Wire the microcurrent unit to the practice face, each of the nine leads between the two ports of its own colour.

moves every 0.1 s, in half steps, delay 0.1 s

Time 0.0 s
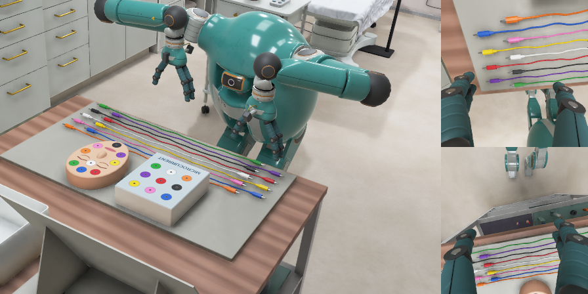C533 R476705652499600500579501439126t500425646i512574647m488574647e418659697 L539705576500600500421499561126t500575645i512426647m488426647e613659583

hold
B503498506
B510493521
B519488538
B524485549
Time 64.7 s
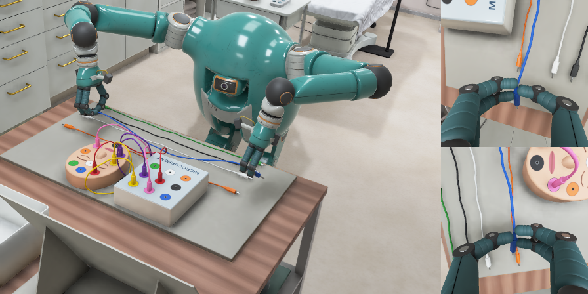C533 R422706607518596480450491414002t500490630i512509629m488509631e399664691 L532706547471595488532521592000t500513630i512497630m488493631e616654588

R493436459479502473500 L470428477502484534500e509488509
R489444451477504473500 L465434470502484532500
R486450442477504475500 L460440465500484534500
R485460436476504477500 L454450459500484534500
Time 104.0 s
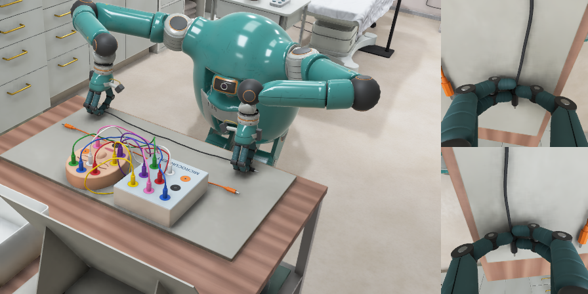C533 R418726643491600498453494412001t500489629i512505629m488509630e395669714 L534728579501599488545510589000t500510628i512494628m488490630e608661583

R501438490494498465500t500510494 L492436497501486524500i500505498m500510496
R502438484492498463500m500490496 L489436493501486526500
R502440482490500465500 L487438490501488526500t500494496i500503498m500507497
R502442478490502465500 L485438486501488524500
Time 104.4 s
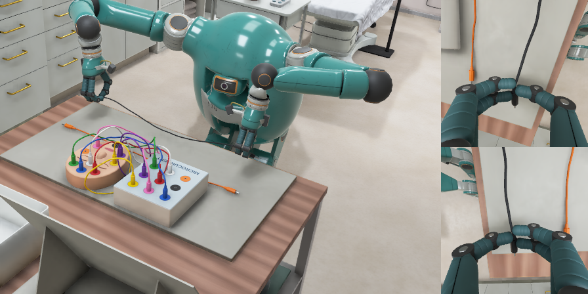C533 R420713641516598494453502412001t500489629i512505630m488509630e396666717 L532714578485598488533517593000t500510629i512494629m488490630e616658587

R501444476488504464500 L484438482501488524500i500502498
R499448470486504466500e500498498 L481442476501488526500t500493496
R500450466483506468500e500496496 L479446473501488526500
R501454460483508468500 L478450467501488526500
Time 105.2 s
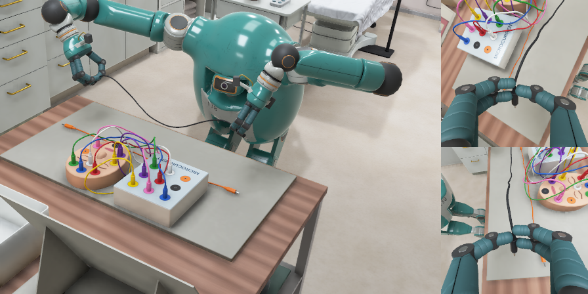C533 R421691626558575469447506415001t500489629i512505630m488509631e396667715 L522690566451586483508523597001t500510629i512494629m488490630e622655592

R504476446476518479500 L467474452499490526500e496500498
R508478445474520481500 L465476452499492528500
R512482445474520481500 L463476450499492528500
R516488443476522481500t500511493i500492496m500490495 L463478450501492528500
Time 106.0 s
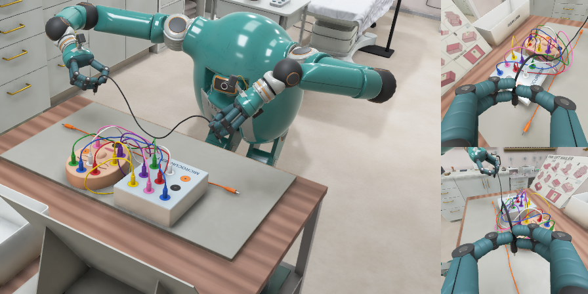C533 R428682599558535427423495436001t500489630i512504630m488509631e395675715 L504678543422558475485521597001t500510629i512494629m488490630e616660587

R540512452475526487500t500515490i500490493e499514492 L450500458499494528500i500504498m500508497e476518483
R537520454477528487500m500486493 L450514462501494528500
R535526458479528488500 L451518470501494528500t500491494i500505497m500509496
R530536467485526488500 L460540477502494522500t500490493i500506496m500510495
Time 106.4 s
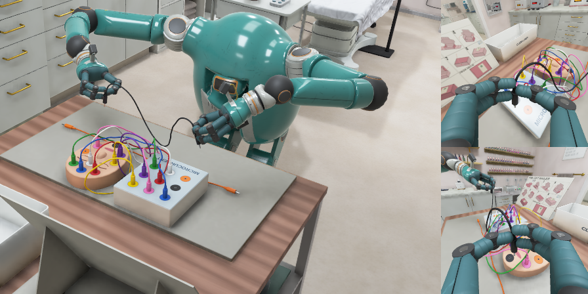C533 R436685588545516412412494454000t500489630i512504630m488509631e395677712 L493679535413540472477517596001t500510630i512494629m488490631e610665583

R523530476487524490500t500514491i500491494m500487493 L472538485500496522500t500490494i500505497
R516534482491524493500t500511493i500493496m500490495 L479542488500496522500t500493496i500503499m500507497
R514548481497530494500 L481554490500496522500
R510558483503534494500 L483562490499496524500i500503498
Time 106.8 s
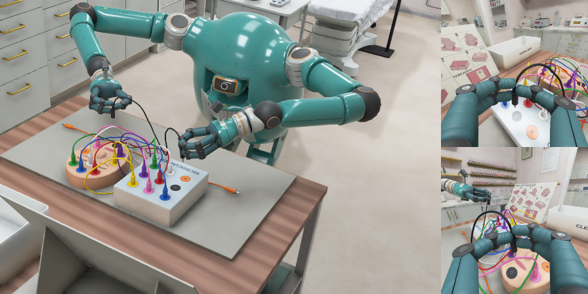C533 R440691583532506405405496468000t500489630i512504630m488509631e395670706 L488686532409527469472513595001t500510630i512494630m488490631e608671581

R503552490508528499500 L489552493500496522500e497546494
R498536496510518501500 L496534498500498518500e500560500
R498516498506508501500 L498514502501498510500
R500508500 L500506500
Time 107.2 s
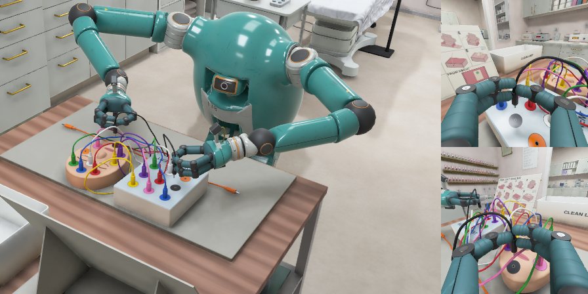C533 R442701581513510401401499487000t500489630i512504630m488509631e397668697 L485696530406513467468508595001t500510630i512494630m488490631e607682581

Le500502498
L500502500
hold
hold
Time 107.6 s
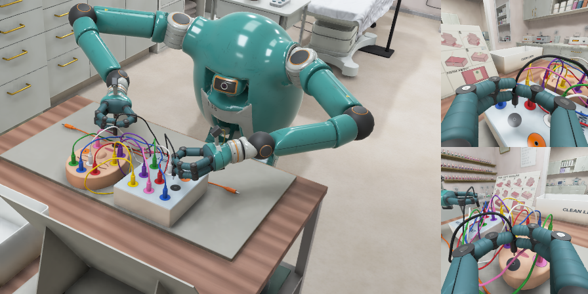C533 R442702581512511401401499488000t500489630i512504631m488509631e397668697 L485697530406512467468507594001t500510630i512494630m488490631e607685581

hold
hold
R498498498
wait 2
R502502500 L500502500
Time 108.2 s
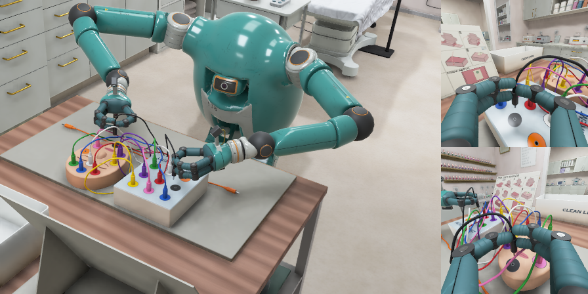C533 R441702580512511401401499488000t500489630i512504631m488509631e397668697 L485697530406512467468507594001t500510630i512494630m488490631e607685581

R504508502 L502508500500500496500e502484498
R506516503 L504516500501500492500e500474498
R504520502 L504520500501500490500
R502520502 L504522500501500490500
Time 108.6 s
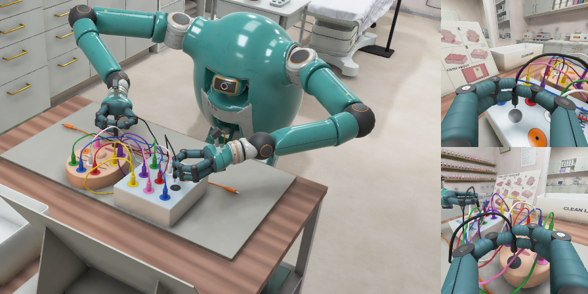C533 R442704581512510401401499488000t500489630i512504631m488509631e397670696 L486700531407516467468508594001t500510630i512494630m488490631e607681581

R502522502 L502522500
R502518500498500502500 L500518500
R500518500 L500520500
R500514500500500500500 L500514500
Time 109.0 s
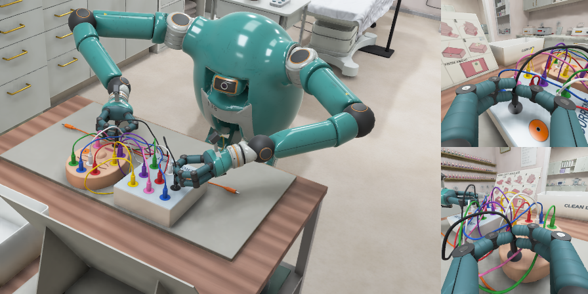C533 R442708581512510401401498488000t500489630i512504630m488509631e397672696 L486704531407519467468509594001t500510630i512494630m488490631e607682581

R500512500t500512492i500492495m500489494 L500512500
Rt500513491i500491494m500488493 Lt500491494i500504497m500509496
Rt500515490i500490493m500487493 Lt500490493i500505496m500510495
Rt500515489i500489493m500486492 Lt500489492i500506496m500511494
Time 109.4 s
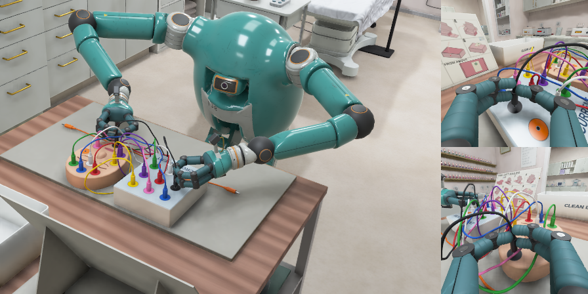C533 R442709581512509401401498488000t500489630i512504630m488509631e397673695 L486704531407518467468509594001t500510630i512494629m488490631e607683581

R500510500 L500510498t500487491i500508495m500513493
R498516500 L500516498t500486490i500509495m500514493
R498524500 L500524498
R500532500 L500534498t500486490
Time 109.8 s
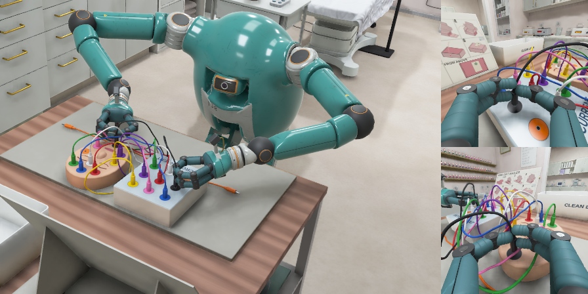C533 R442710581512509401401498488000t500489630i512504630m488509631e397673695 L486705531407518467468509594000t500510629i512496629m488490631e607684581

R500538500 L500538496
R498544500498500498500 L500546496502500502500
R496550502498500498500 L500550496502500502500
R498546500508500499500 L499552494505500492500
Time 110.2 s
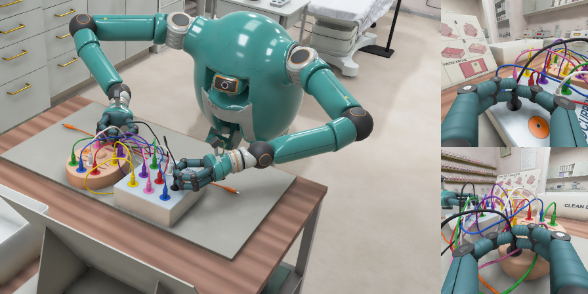C533 R443711581512505401401498488000t500489630i512504630m488509631e397677694 L486707531407514467468509594000t500509629i512496629m488490631e607686581

R498546496520500500500 L497546494508500483500
R498526498514498500500 L499526494506500487500
R495506493500500500500 L495506491500500500500
Rt500512492i500493495m500489494 Lt500491493i500503497m500510495
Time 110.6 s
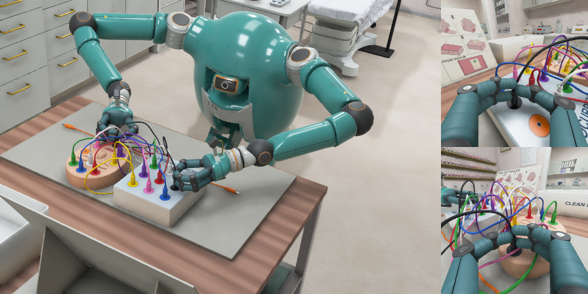C533 R443711581512510401401498488000t500489630i512504630m488509631e397675694 L486707531407519468469509595000t500509629i512496629m488490631e606681580

Rt500506497i500499498m500495498 Lt500501498i500495500m500500498
Rt500502499i500503500m500499500 L498508496t500508501i500489501m500494500
Ri500504500 Lt500508501i500489501m500493500
Lt500508501i500490501m500493501
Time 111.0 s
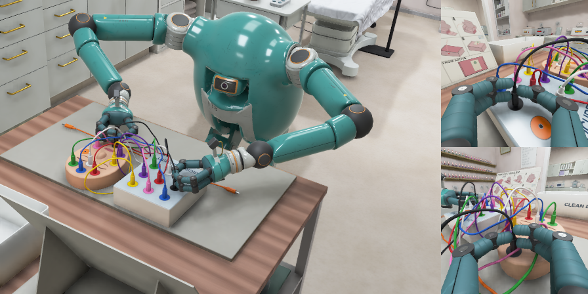C533 R442711581511508401401497489002t500489630i512507631m488509631e397676694 L485707530407518467469509594008t500514629i512489630m488487630e606683580

Rt500500499i500505500m500502500 Lt500504500i500496501m500497501
R498506500502500498500t500494500i500509500m500508499 L502498500502500500500t500501500
R500502504502498496500t500493500m500509499 L506494503504500498500t500499500i500501500
R501500506502498496500t500493499i500505500m500508499 L506494503i500501500
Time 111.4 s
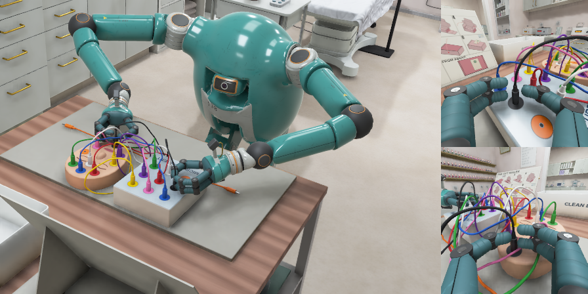C533 R442712581512509401401498488011t500485630i512513631m488513630e397676694 L486708530407518467469508595019t500519630i512483631m488483631e606683580

Rt500497499m500506500
Rt500500499
Rt500501500m500502501 L498500500
hold
Rm500500501
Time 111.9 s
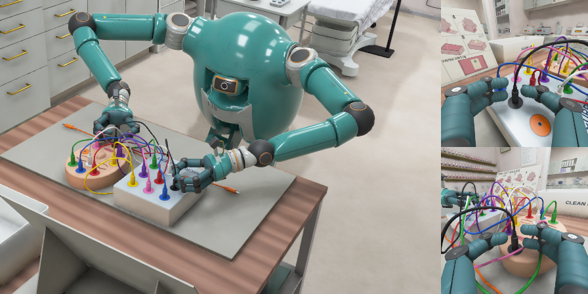C533 R442711581512510401401499488019t500482629i512517631m488520630e397675695 L486707531407519468469508595017t500518630i512483630m488483631e607681580

Rm500499501
R500504500
Rm500499501
Rm500498500
hold
Rm500498500
R500500504m500498500 L504500500
